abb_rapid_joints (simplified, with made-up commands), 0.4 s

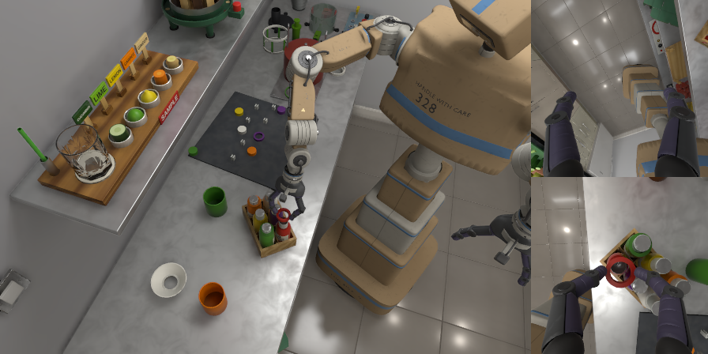R joints 92 23 -113 73 -52 -3 -148, 545 -217 181, 32 11 -94, 33 -94 0, 39, tips 0 -26 145, 0 29 146. L joints 139 8 -146 62 -81 63 -146, 455 281 487, 0 0 -100, 0 -100 0, 126, tips 0 75 146, 0 -74 147. Torso joints 648. Base. Camera 1007 155 1260, -40 -39 -83, -69 73 -1
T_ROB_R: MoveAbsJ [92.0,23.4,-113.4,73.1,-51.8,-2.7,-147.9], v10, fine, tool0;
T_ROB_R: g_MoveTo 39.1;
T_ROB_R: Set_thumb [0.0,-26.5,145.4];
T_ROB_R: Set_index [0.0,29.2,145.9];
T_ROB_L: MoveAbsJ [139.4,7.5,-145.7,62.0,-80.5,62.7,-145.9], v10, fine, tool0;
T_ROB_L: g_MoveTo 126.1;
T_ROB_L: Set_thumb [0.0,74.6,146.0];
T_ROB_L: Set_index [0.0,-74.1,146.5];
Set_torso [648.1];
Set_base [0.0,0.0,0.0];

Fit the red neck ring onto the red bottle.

T_ROB_R: MoveAbsJ [91.0,22.0,-113.7,70.5,-50.8,-2.0,-149.1], v30, fine, tool0;
T_ROB_R: g_MoveTo 24.2;
T_ROB_R: Set_thumb [0.0,-1.0,135.6];
T_ROB_R: Set_index [0.0,-6.9,131.9];
Set_base [0.0,0.1,0.0];
